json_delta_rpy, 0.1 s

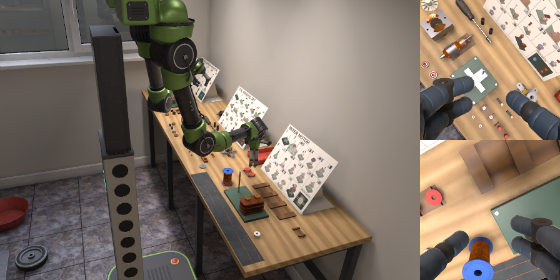R 533 21 161, 0 0 -100, -36 -93 0, 41, tips 0 -30 145, 12 28 147, -12 28 147. L 437 545 404, 32 28 -91, 73 -68 5, 32, tips 0 25 145, 12 -24 147, -12 -24 147. Base. Camera -198 -1322 1074, 31 83 -47, 94 -34 3

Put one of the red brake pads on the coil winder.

{"right": {"position": {"x": 10.8, "y": 18.4, "z": 1.7}, "rotation": {"roll": -0.2, "pitch": 0.1, "yaw": 1.7}, "grip": 0.33}}
